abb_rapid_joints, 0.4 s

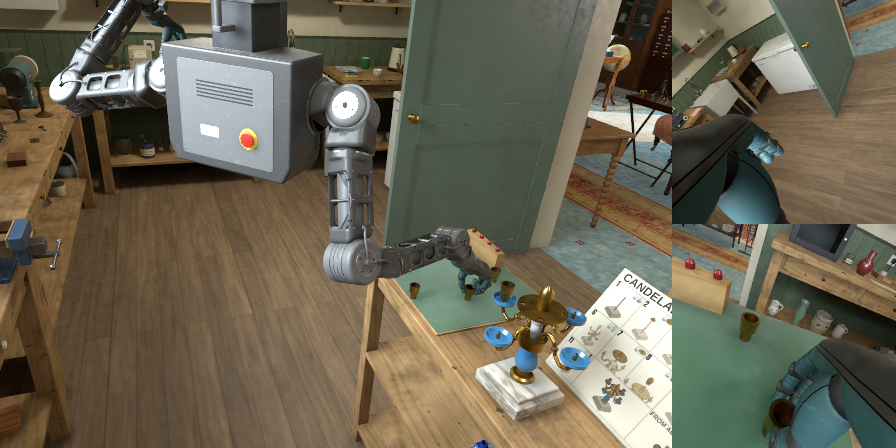R joints -29 12 30 107 6 -51 44, 320 -544 48, 15 9 -98, 52 -85 0, 20, tips 15 29 124, 24 64 125, 6 64 125, -10 40 61. L joints -35 69 84 124 90 -102 13, 325 501 572, 0 0 -100, -100 0 0, 96, tips 15 12 123, 21 -106 124, 4 -106 125, -13 -107 122. Torso joints 565. Base. Camera -964 -666 861, 81 36 -46, 43 -90 6
T_ROB_R: MoveAbsJ [-29.2,11.5,29.8,107.1,6.4,-51.1,44.4], vmax, fine, tool0;
T_ROB_R: g_MoveTo 20.3;
T_ROB_R: Set_thumb [15.3,28.7,124.3];
T_ROB_R: Set_index [24.5,63.9,125.5];
T_ROB_R: Set_middle [5.9,64.2,124.9];
T_ROB_R: Set_ring [-9.9,40.2,60.7];
T_ROB_L: MoveAbsJ [-35.4,68.6,83.6,123.7,90.3,-101.9,12.6], vmax, fine, tool0;
T_ROB_L: g_MoveTo 96.0;
T_ROB_L: Set_thumb [15.0,12.0,123.1];
T_ROB_L: Set_index [21.1,-105.7,124.2];
T_ROB_L: Set_middle [4.0,-106.2,125.3];
T_ROB_L: Set_ring [-12.6,-106.9,121.5];
Set_torso [564.8];
Set_base [0.0,0.0,0.0];

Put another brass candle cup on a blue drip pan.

T_ROB_R: MoveAbsJ [-29.6,15.5,33.4,110.3,12.0,-56.1,42.7], vmax, fine, tool0;
T_ROB_R: g_MoveTo 5.8;
T_ROB_R: Set_thumb [16.3,42.3,120.6];
T_ROB_R: Set_index [23.1,56.7,123.5];
T_ROB_R: Set_middle [5.9,57.7,122.3];
T_ROB_R: Set_ring [-9.9,41.2,57.0];
T_ROB_L: MoveAbsJ [-35.4,68.6,83.6,123.8,90.3,-101.8,12.7], vmax, fine, tool0;
